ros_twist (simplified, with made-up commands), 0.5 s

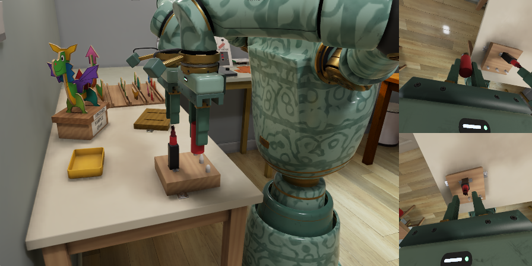R 472 95 174, 0 1 -100, 3 -100 -1, 30. L 464 275 198, -1 0 -100, 3 -100 0, 25. Base. Camera 626 780 426, -29 -88 -39, -95 30 2

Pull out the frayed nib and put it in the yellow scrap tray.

right_twist: {linear: {x: 0.003, y: 0.001, z: -0.067}, angular: {x: 0.00, y: 0.00, z: 0.00}}
right_gripper: {position: 0.030}
left_twist: {linear: {x: 0.000, y: 0.000, z: 0.000}, angular: {x: 0.00, y: 0.00, z: 0.00}}
left_gripper: {position: 0.000}
cmd_vel: {linear: {x: 0.000, y: 0.000}, angular: {z: 0.000}}
